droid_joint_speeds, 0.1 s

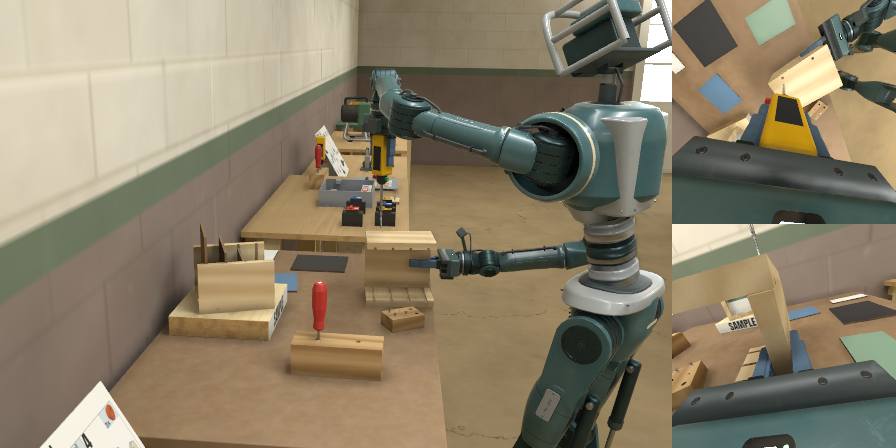R joints 7 11 -37 82 -24 12 -143, 506 24 92, 75 66 1, 66 -75 -1, 18. L joints 102 15 -86 59 -83 102 -49, 570 95 375, -1 0 -100, -100 7 1, 42. Torso joints 484. Base. Camera -550 1544 680, 64 -72 -25, -75 -67 1

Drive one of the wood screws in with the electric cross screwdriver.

[0.00, 0.00, 0.00, 0.00, 0.00, 0.00, 0.00, 1.00, 0.00, -0.06, 0.01, -0.10, -0.02, 0.00, -0.04, 0.71, 0.000, 0.000, 0.000, 0.00]
